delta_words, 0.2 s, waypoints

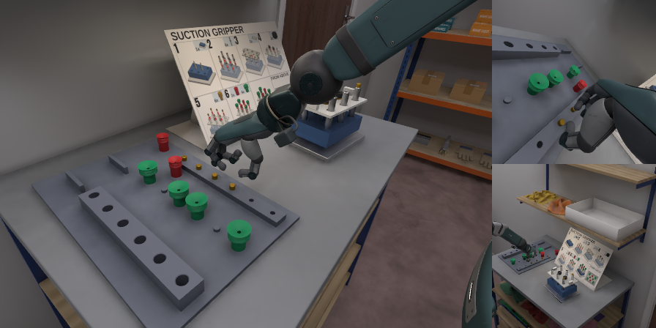R -12 313 450, -5 100 2, -91 -5 42, 15, tips 17 26 107, 17 68 107, 7 44 74. Base. Camera 365, 3 54 84, 100 -5 0

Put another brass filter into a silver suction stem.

R down 8 close 7t500505500i500495500m500500500
